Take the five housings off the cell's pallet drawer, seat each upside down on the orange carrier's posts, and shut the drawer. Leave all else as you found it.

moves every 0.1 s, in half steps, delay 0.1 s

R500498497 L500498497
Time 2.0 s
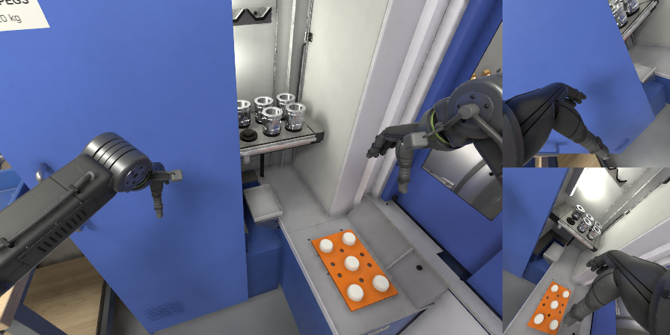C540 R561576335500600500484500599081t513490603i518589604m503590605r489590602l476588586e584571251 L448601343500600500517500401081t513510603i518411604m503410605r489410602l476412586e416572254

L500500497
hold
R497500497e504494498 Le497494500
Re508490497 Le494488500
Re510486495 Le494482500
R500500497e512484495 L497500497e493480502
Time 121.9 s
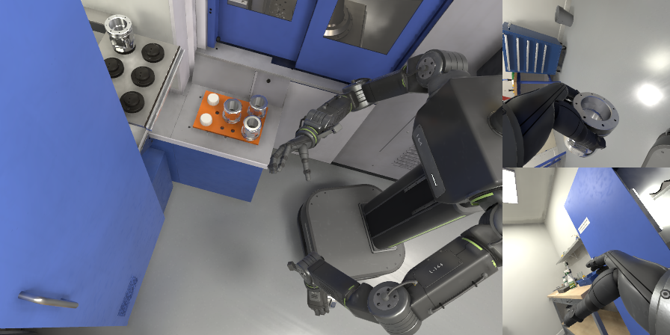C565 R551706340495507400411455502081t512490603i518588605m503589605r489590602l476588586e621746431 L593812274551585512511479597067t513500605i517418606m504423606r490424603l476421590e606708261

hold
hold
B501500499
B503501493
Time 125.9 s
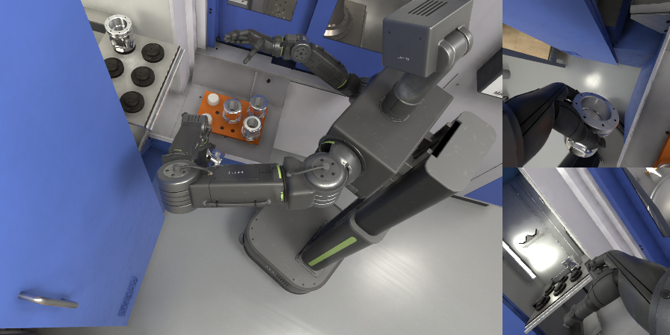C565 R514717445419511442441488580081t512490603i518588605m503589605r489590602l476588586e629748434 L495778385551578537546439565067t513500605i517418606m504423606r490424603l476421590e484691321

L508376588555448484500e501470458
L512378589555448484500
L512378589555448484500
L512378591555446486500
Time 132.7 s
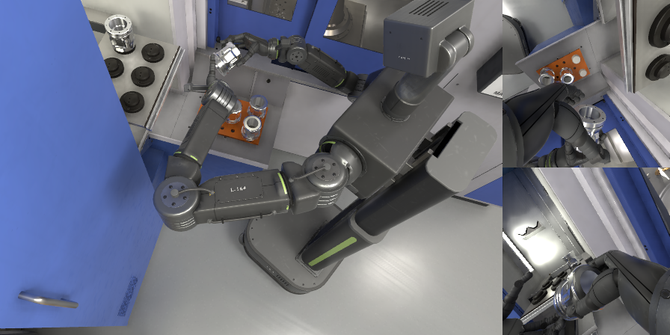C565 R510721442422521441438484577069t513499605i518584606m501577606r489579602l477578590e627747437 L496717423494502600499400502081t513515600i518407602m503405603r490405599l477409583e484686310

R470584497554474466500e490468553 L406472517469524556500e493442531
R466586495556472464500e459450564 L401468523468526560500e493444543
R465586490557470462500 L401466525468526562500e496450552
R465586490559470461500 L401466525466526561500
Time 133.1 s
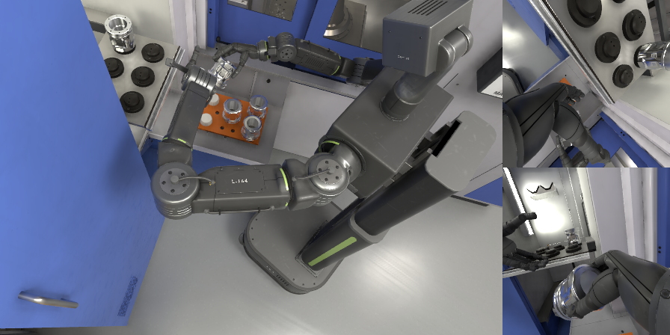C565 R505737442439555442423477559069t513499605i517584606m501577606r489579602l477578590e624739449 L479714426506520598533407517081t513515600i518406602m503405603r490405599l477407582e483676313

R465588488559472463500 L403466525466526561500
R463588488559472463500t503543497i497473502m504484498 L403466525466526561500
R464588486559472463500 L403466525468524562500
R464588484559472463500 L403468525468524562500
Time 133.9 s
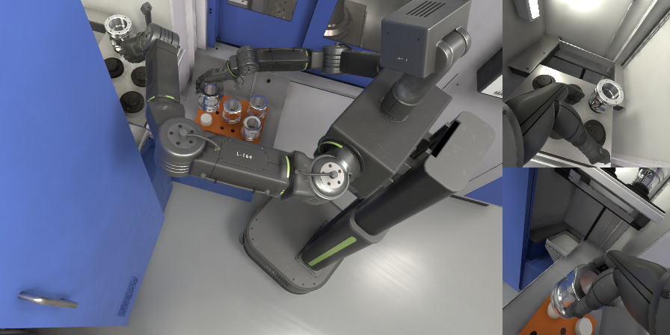C565 R493773439491599486401493514070t514498605i517583606m503577607r489579602l477579590e597729452 L443704436505562578591465522081t513515600i518406602m503405603r490405599l477407582e484665332

R489564492525488486500 L426474523473520552500
R497542495 L445480517479516541500
R501522496 L468488511488510526500
R502506498502500500500 L487494504
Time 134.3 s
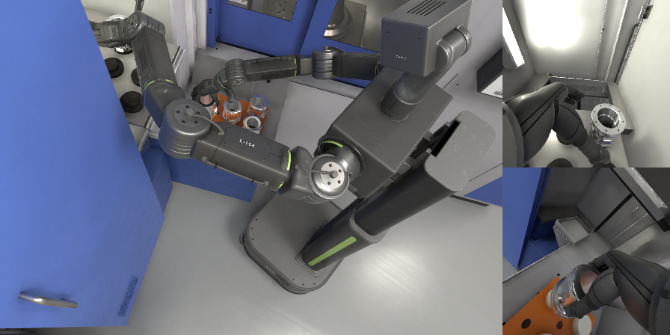C565 R491784438500600499400500507069t514499605i517584606m503577607r489579602l477579590e588727446 L430700439494574567599496513081t513515600i518406602m503405603r490405599l477407582e486663342

hold
R502496498t500543496
hold
hold
hold
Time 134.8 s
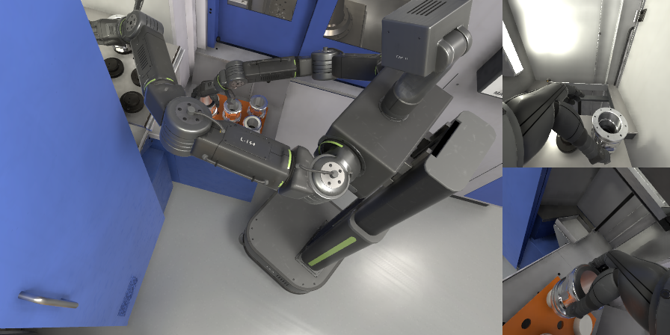C565 R491785438500600500400500507069t514499605i517584606m503577607r489579602l477579590e588728445 L428700439492574567599500512081t513515600i518406602m503405603r490405599l477407582e487663343

hold
R502492498t499542496 L504496501
hold
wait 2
R502502498500500502500 L503506507
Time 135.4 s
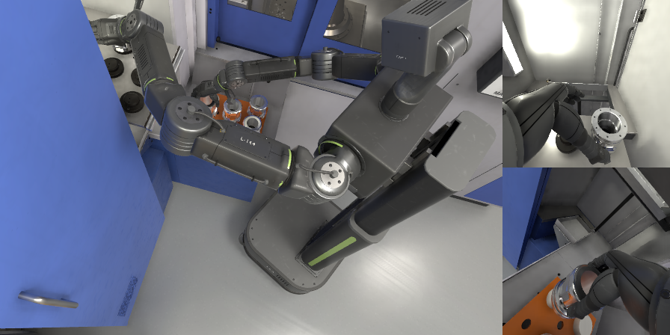C565 R491785438500600500400500507069t512499605i517583606m503577607r489579602l477579590e588728445 L428700440492574567599500512081t513515600i518406602m503405603r490405599l477407582e487663343

R503512496497500504500 L501518516
R503532494497500506500 L499536534
R503546494497500506500 L495548546
R503552496497500504500 L494552550
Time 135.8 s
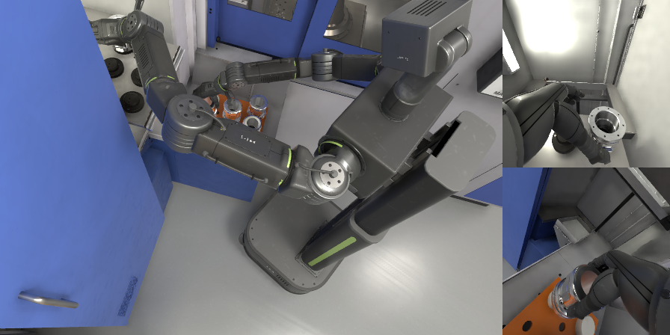C565 R491787438498600499400498507069t512499605i517583606m503577607r489579602l477579590e588729444 L428703442492574566599500512081t513515600i518406602m503405603r490405599l477407582e487665347

R502550498 L497550544
R502542498500500502500 L501538533
R502534498t502542497 L503524521
R504524499 L502510511
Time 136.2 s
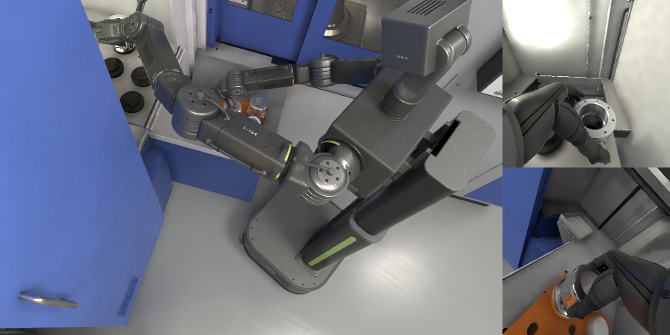C565 R490797437497600497400497507069t512499605i517583606m503577607r489579602l477579590e587731440 L427712451493574566599499512081t513515600i518406602m503405603r490405599l477407582e491672358

R504516501
R504506501
hold
hold
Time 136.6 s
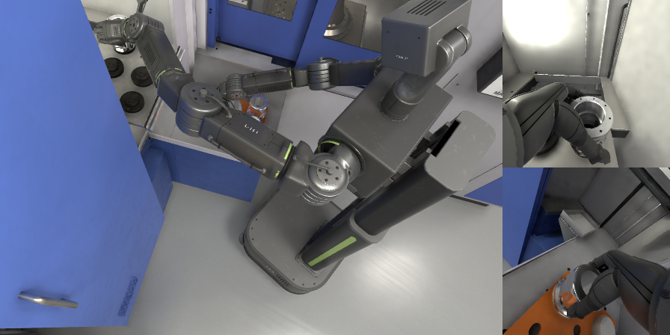C565 R490801437496600498400496507069t512499605i517583606m503577607r489579602l477579590e586731438 L426714452492574566599500512081t513515600i518406602m503405603r490405599l477407582e492674360

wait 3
L507496497
hold
hold
L505498497
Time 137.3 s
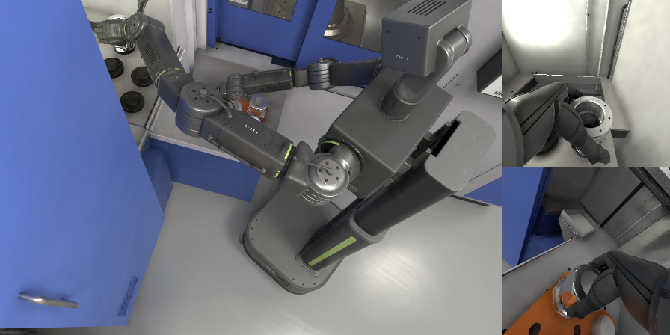C565 R490801437496600498400496507069t512499605i517583606m503577607r489579602l477579590e586731438 L426714452492574567599500512081t513515600i518406602m503405603r490405599l477407582e492673360

hold
Rt503542497
Rt501521501i499487502m501492499l500501500 Lt500496502i500507503m500506502r500504503l500507505
Rt499500500i500501500m500499500l500501500
Rt499499500m500501500r500501500 Lt500497502r500505502
Rt499500500i500501499m500502500r500502500l500501499 Lt500498502i500503501m500504501r500507501l500504502
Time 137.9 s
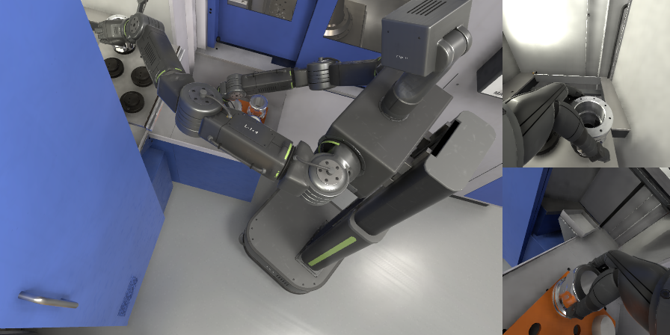C565 R490801437496600498400496507071t512497605i517584606m503578607r489579602l477579590e586731438 L426714452492574567599500512081t513513602i518411604m503409604r490408602l477412586e492673360

Rt500500501m500502500r500503500l500502499 Lt500498501i500503501m500505500l500504502
Rt500499500m500502500r500504500l500504498 Lt500496502i500508501m500506501r500505500l500504502
Rt501497499i500502499m501510499r500507500l500507497 Lt500499500i500502500m500505500r500504500l500505502
Rt501498500i500504499r500507500 Li500501500m500505500r500504500l500505502
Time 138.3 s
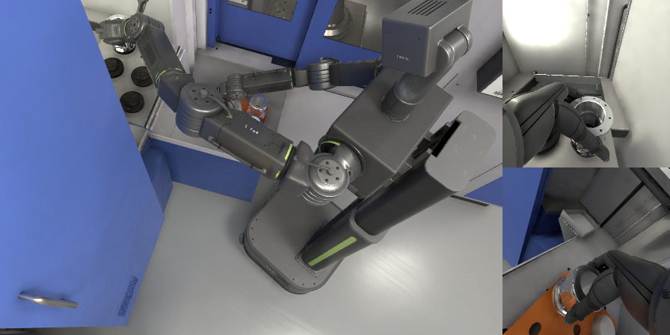C565 R491801437496600498400496507079t512491604i517585606m503581607r489582603l477579590e586731438 L427713452492574567599500512081t513512603i518415605m503415605r490415602l477419589e492673360

Rt501498499i500505498m500506499r500506500l499506497 Lm500505500r500504500
Rt501498499i500506498l499505497 Lm500505500r500504500l500506501
Ri500503499 Lm500505500r500504500l500506501
Lt500485503i500506501m500502500r500504500l500497499
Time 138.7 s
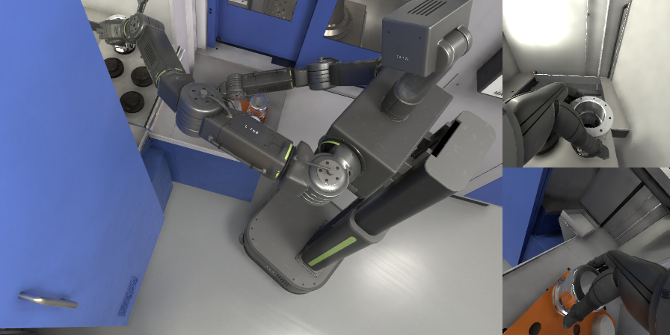C565 R491801437496600498400497507081t513488602i517587605m503589606r489590603l477585587e586731438 L426714452492574567599500512080t513511603i518415605m503421605r490420602l477425592e492674360

Rt500502501 Lt501465503i499517502m500507500
Lt502449496i499526501m500512499
Rt500503501 Lt503449492i499529500m500516498
Lt504451490i499531499m501518497r499501500l500501501
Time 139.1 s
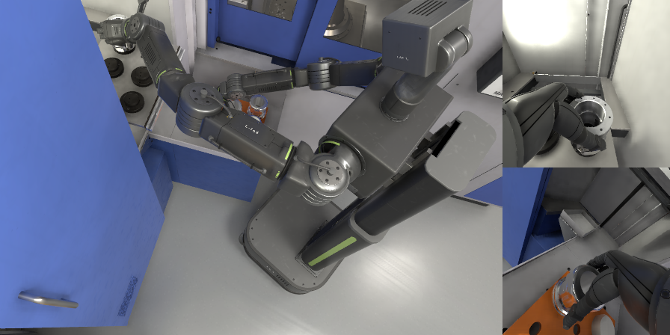C565 R491801437496600498400497507081t513488602i517589604m503589606r489590603l477585587e586731438 L427714452492574567599500512068t512500605i518418605m503421605r490424602l477422591e492674360

R502494498 Lr499502500
R502484498t500503501 Lr500502500
R502466498 L502492498t503452490i499531499r501507500
R504442499497502504500 L502486498
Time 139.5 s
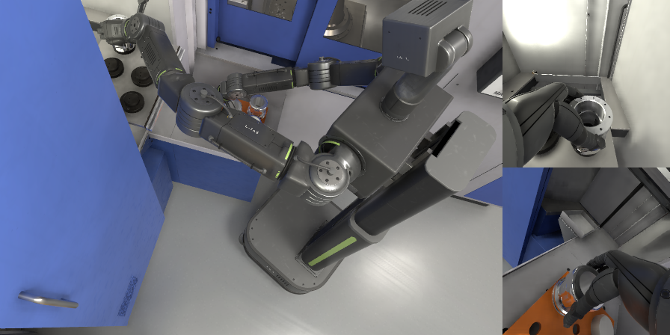C565 R491799437496600498400496507081t513490603i517589604m503589606r489590603l477586587e586731438 L427714452492574567599500512066t513500605i518418605m502423605r489425602l477425592e492674360

R512416500488504510500t500500501e537494546 L509474497
R522394500479506519500t500499500e560496558 L519464495
R535378497467508529500 L542460490502498498500
R545370497456510537500 L572462483505498493500
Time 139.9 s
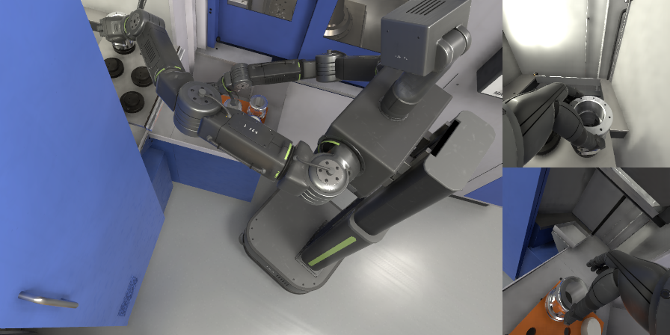C565 R492784437489599490401490510081t513491604i517589604m503589606r489590603l477586587e593731446 L428710452492574567599500512066t512500605i517419605m502423605r490426602l477425592e492671359

R551364498449512542500 L590470472509496479500
R551364496446514546500 L599480461518494464500
R551364496446514546500 L599490453524492451500
R550366494446514546500 L595496448528490440500
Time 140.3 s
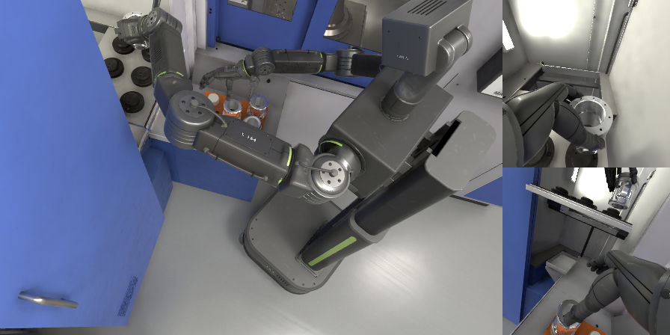C565 R500760436462586465408469524081t513490603i517589604m503589606r489590603l477587587e610733453 L443706447500569572598485515066t512500605i518419605m502423605r490426602l477425592e488665348

R549366496446512546500 L594500446530490436500
R550366494446512548500 L594502446531488434500e485516415
R550366494446514548500 L594502446531488434500e489520415
R548366491446514548500 L595502448533488432500e493524418
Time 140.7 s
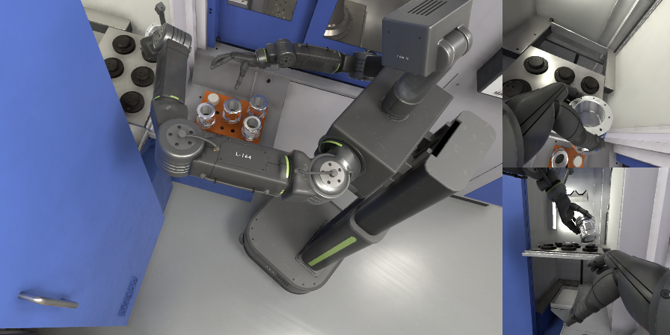C565 R507736434438557446421456543081t513490603i517590604m503589606r489590603l476587586e625736453 L460706439517551584583447515066t512500605i518419605m502423605r490426602l477425592e484666333

R546372491446514546500 L595502448533490432500e497530418
R542380490450512545500 L595504448533490432500e501534417
R533402493460510536500 L595504448533490432500e505536420
R523432496472506526500e497528453 L595504448533488432500e508536422
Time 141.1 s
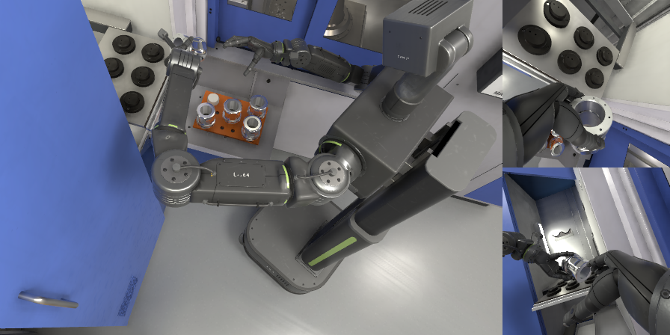C565 R515712433423520439438453563081t513490603i517590604m503589606r489590603l476587586e631743444 L477706430526524593555416507066t512500605i518418605m502423605r490426602l477425592e483671318

R514462498483504516500e495518471 L595502448531488434500m502517498r499506500e512534427
R508484499e496512485 L595504452530490436500e515534432
Re497504495 L584502459527492446500
R502496498498500502500 L566502470521494457500
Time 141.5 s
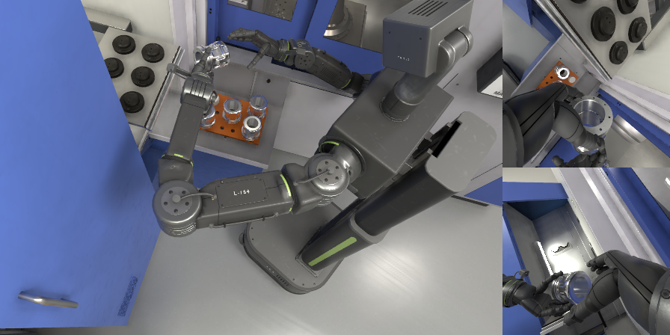C565 R517705433420508440444454569081t513490603i517590604m503589606r489590603l476587586e631747437 L492706422522496597518402492066t512499605i518418605m503423605r489425602l477425592e485677304

L542500480513496472500
L524498492
L511498498
hold
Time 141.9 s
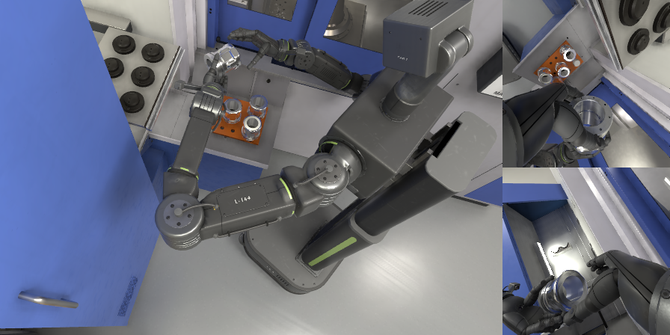C565 R516705433420507440444455569081t513490603i517590604m503589606r489590603l476587586e631747437 L499706418518486597503401485066t512499605i518418605m503423605r489425602l477425592e487680299

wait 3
R504500499
R504502499 L502498500t504453491i499532499
hold
hold
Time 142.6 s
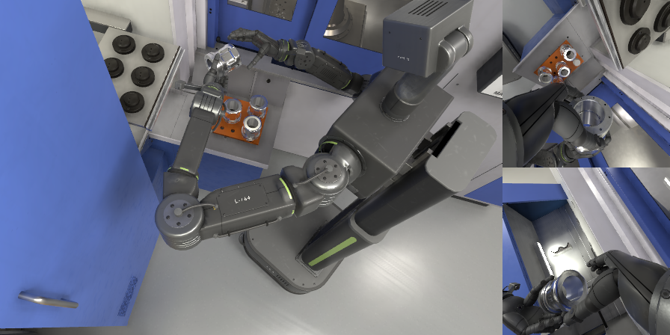C565 R517705432420507440444455569081t513490603i517590604m503589606r489590603l476587586e631747437 L499706418519486597503401485066t512499605i518418605m503423605r489425602l477425592e487680299

hold
R497498495
R492498489500500502500
R481498479497502504500
